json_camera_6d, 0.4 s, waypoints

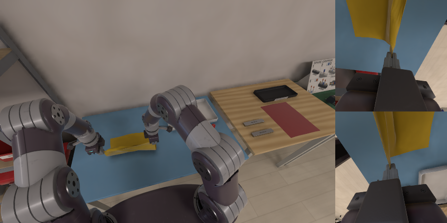R -77 176 784, 0 66 76, -20 -74 64, 2. L -363 221 739, 0 66 75, 20 73 -65, 3. Base. Camera 827, 0 -67 -74
{"right": {"position": [-0.077, 0.176, 0.784], "rotation": [-0.980, 0.149, -0.129, -0.197, -0.741, 0.642], "gripper": 0.002}, "left": {"position": [-0.363, 0.221, 0.739], "rotation": [0.980, -0.149, 0.134, 0.200, 0.734, -0.649], "gripper": 0.003}, "base": [0.000, 0.000, 0.000]}

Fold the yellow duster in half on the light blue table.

{"right": {"position": [-0.085, 0.177, 0.836], "rotation": [-0.980, 0.149, -0.128, -0.197, -0.740, 0.643], "gripper": 0.004}, "left": {"position": [-0.370, 0.225, 0.787], "rotation": [0.980, -0.148, 0.135, 0.200, 0.734, -0.649], "gripper": 0.001}, "base": [0.000, 0.000, 0.000]}
